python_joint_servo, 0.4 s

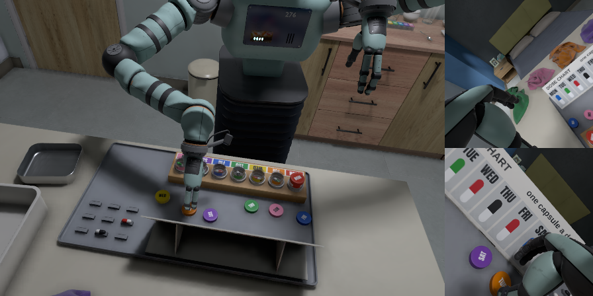R joints 58 56 -59 103 61 -84 96, 558 -218 67, 0 0 -100, 99 -15 0, 45, tips 13 11 105, 17 68 105, 4 69 105. L joints 122 65 -80 113 118 -99 107, 474 107 391, 0 0 -100, -100 0 0, 81, tips 13 10 103, 18 -89 104, 3 -90 105. Torso joints 246. Base. Camera 1042 -196 721, -71 5 -70, 0 100 7
right.servo_j([1.010, 0.978, -1.029, 1.791, 1.069, -1.473, 1.670])
right.gripper.move(0.045)
right.move_thumb(0.013, 0.011, 0.105)
right.move_index(0.017, 0.068, 0.105)
right.move_middle(0.004, 0.069, 0.105)
left.servo_j([2.133, 1.130, -1.393, 1.970, 2.057, -1.736, 1.865])
left.gripper.move(0.081)
left.move_thumb(0.013, 0.010, 0.103)
left.move_index(0.018, -0.089, 0.104)
left.move_middle(0.003, -0.090, 0.105)
torso.move(0.246)
base.move(0.000, 0.000, 0.000)

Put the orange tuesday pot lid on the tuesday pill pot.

right.servo_j([0.987, 0.994, -1.024, 1.764, 1.048, -1.416, 1.625])
right.gripper.move(0.046)
right.move_thumb(0.013, 0.011, 0.104)
right.move_middle(0.004, 0.068, 0.105)
left.servo_j([2.132, 1.129, -1.393, 1.970, 2.056, -1.736, 1.866])
